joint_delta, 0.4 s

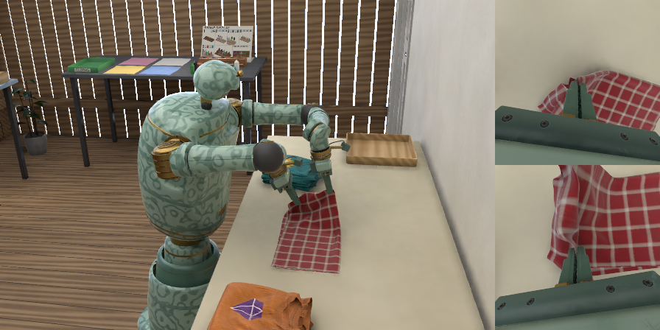R joints 113 3 -107 120 -149 97 79, 425 45 68, 49 9 -86, 25 -97 4, 2. L joints 102 20 -83 100 117 -120 -47, 536 57 127, 23 5 -97, 25 -97 1, 2. Torso joints 222. Base. Camera 857 -1534 919, -33 85 -40, 94 35 -3

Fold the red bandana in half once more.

R489479496477496497500546 L500500500500500500500498
